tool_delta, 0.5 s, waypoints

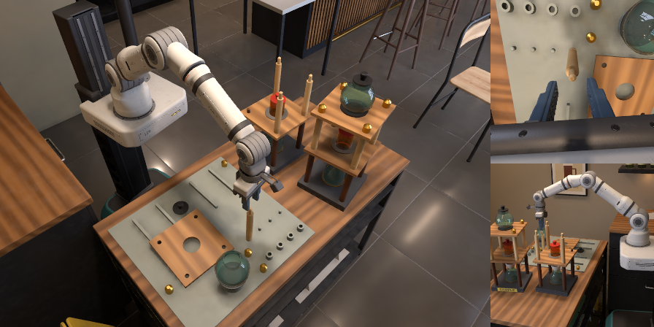R 30 862 644, 0 100 0, -61 0 -79, 37. Camera 1082, 1 73 68, 100 -2 0

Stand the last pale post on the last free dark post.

R500500585500500500500
